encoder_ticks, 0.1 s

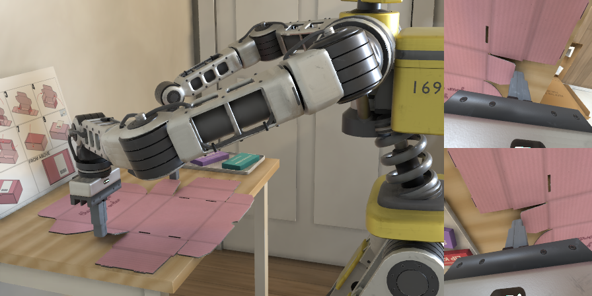R joints 85 28 -111 71 93 -67 44, 526 -178 32, 0 -1 -100, 0 100 -1, 0. L joints 66 27 -77 70 69 -84 42, 529 168 33, 0 1 -100, 0 100 1, 0. Torso joints 390. Base. Camera -73 1049 510, 34 -90 -29, -94 -35 -3
3020,2364,782,2860,3108,1288,2549,0,2803,2360,1167,2848,2838,1089,2521,0,390,0,0,2048

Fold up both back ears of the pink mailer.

3039,2354,796,2870,3118,1263,2563,0,2822,2346,1177,2859,2847,1061,2539,0,390,0,0,2048
